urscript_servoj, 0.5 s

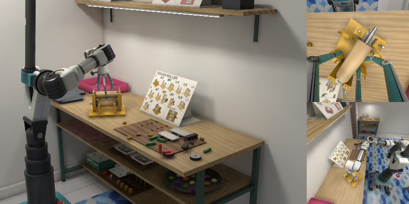R joints 114 -10 -105 74 107 -81 20, 594 212 924, 8 -5 -100, 50 87 -1, 60, tips 0 -63 199, 19 13 201, -18 13 201. Torso joints 272. Base. Camera -722 -2022 1663, 58 76 -29, 79 -61 -1
servoj([1.9919, -0.1814, -1.8298, 1.2862, 1.8743, -1.4061, 0.3519])
rq_move(168)
set_thumb([0.000, -0.063, 0.199])
set_index([0.019, 0.013, 0.201])
set_middle([-0.018, 0.013, 0.201])
set_torso([0.272])
set_base([0.000, 0.000, 0.0000])

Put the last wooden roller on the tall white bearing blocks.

servoj([1.9922, -0.1805, -1.8297, 1.2876, 1.8743, -1.4062, 0.3524])
rq_move(197)
set_index([0.014, 0.006, 0.199])
set_middle([-0.014, 0.007, 0.200])
set_base([0.000, 0.000, 0.0001])
